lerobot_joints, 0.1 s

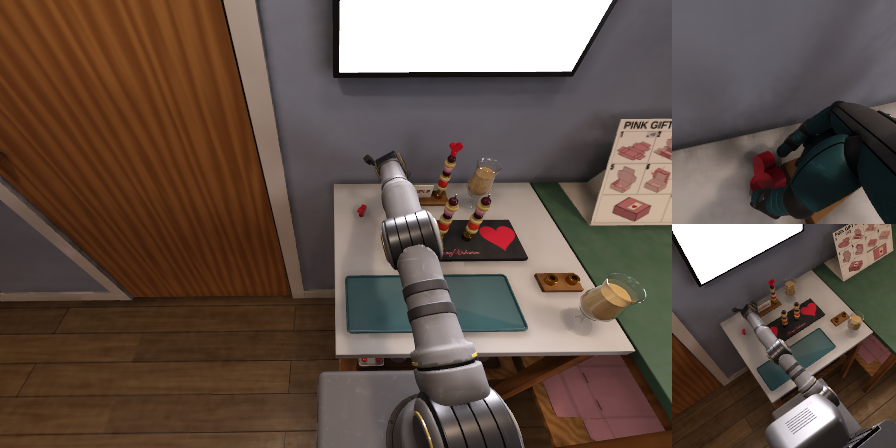R joints -9 71 -20 43 -12 35 76, 731 -33 37, 24 17 -96, 58 -82 0, 23, tips 12 15 105, 13 64 106, 6 37 62. Torso joints 547. Base. Head -1 50. Camera 18 158 696, 65 -1 -76, -1 -100 0
{"j1.pos": -9.3, "j2.pos": 71.4, "j3.pos": -19.9, "j4.pos": 43.4, "j5.pos": -11.6, "j6.pos": 35.3, "j7.pos": 76.3, "grip.pos": 28, "thumb_x.pos": 12.2, "thumb_y.pos": 14.7, "thumb_z.pos": 104.7, "index_x.pos": 12.6, "index_y.pos": 63.6, "index_z.pos": 105.8, "middle_x.pos": 5.6, "middle_y.pos": 37.0, "middle_z.pos": 62.2, "t1.pos": 547.3, "forward.pos": 0.0, "left.pos": 0.0, "turn_left.pos": 0.0, "pan.pos": -0.7, "tilt.pos": 49.6}

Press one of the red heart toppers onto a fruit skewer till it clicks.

{"j1.pos": -9.1, "j2.pos": 73.4, "j3.pos": -20.0, "j4.pos": 41.4, "j5.pos": -11.5, "j6.pos": 35.4, "j7.pos": 76.8, "grip.pos": 18, "thumb_x.pos": 12.1, "thumb_y.pos": 20.2, "thumb_z.pos": 104.7, "index_x.pos": 12.6, "index_y.pos": 56.6, "index_z.pos": 105.8, "middle_x.pos": 5.6, "middle_y.pos": 37.0, "middle_z.pos": 62.2, "t1.pos": 547.3, "forward.pos": 0.0, "left.pos": 0.2, "turn_left.pos": 0.0, "pan.pos": -0.7, "tilt.pos": 49.6}
